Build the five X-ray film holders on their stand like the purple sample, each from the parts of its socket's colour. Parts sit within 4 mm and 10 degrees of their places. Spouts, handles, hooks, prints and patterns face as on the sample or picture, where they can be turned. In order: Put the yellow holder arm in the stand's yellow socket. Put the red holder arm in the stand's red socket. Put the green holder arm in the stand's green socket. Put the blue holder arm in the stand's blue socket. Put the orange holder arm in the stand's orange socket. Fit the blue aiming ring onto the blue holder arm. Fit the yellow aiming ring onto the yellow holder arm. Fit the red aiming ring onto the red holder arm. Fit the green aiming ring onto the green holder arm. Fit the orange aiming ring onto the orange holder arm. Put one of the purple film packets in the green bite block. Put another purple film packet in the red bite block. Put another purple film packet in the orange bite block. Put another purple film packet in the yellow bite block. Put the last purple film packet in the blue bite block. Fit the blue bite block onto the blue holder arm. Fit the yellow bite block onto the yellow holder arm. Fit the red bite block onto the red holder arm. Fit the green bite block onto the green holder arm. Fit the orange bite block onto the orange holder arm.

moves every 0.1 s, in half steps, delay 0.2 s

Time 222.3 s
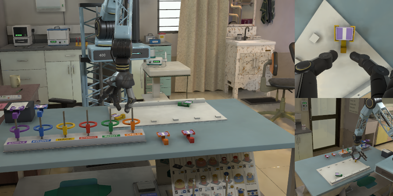C516 R471622625497600502424497565027t500474676i530625657m500524678r470624657e475451676

R500522500
R500512498
hold
Rt500499500
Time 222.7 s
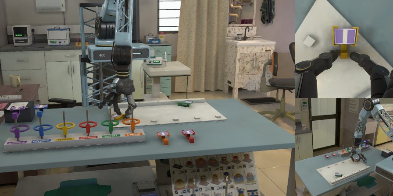C516 R471628626497600502424497565027t500474676i530625657m500524678r470624657e476454673

Rt500498501
Rt500500501m500498500
R498504502t500504501m500495500
R496506502t500508500m500492500
Rt500505500m500495500
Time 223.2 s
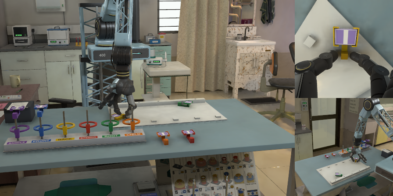C516 R471628625498600502424497565024t500475676i530625657m500523678r470624657e475454673

R496506504502500500500t500505500m500495500
Rt500504500m500496500
R498504502t500504500
R498496502t500504498i500499501m500493497
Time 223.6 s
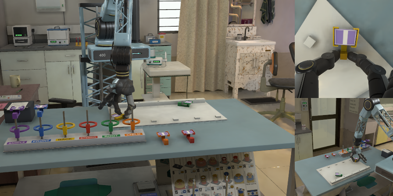C516 R471628625498600502424498564015t500479676i530625657m500517678r470624657e474454673

R498486502502498502500t500512495i500494505m500481491r500497503
R496468496500492500500t500519491i500493506m500470484r500492506
R493454489500482500500t500517492i500493506m500473486r500491507
R484446478500468500500t500518492i500492506m500471486r500490508
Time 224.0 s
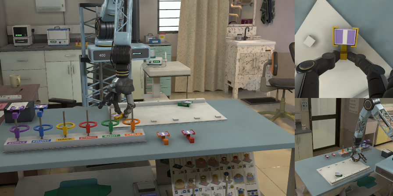C516 R471625625498600502422497563010t500481675i530621660m500515677r470621660e474452675

R477444469500452502500t500519492i500492506m500470485r500495504e462470520
R474448463500440502500i500492506m500469484r500498502
R470454459500436500500i500492505r500498501
R470460457500434500500i500492505
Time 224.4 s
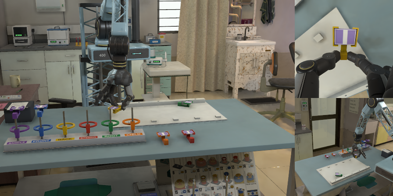C516 R467615621497600501409497540009t500482675i530613666m500515677r470610669e469447679

R470464457500434500500i500493504
R470468459500434500500i500492504
R470474459500434500500
R469476456500434500500i500494503r500504497
